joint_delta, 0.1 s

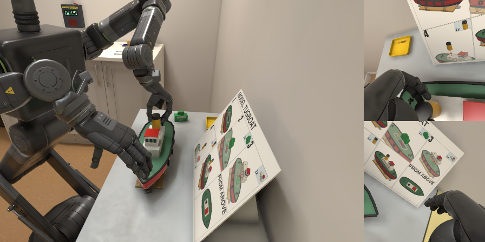R joints 97 62 -83 118 73 -70 41, 475 -221 212, 0 0 -100, 95 31 0, 96, tips 15 -12 123, 21 106 124, 4 106 125, -13 107 122, -28 104 102. L joints 128 19 -124 114 98 -76 138, 407 86 163, -15 -21 -97, -58 -77 26, 31, tips 13 -24 124, 24 -69 126, 6 -71 125, -10 -43 56, -22 -42 51. Torso joints 271. Base. Camera 734 -539 552, -30 82 -49, 93 37 3

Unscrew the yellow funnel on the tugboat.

R498500499499498502500500t500500500r500500500l500500500 L491559506543402578222507t500504500i500496500m500498500r500503505l501502504 T501 B500500500
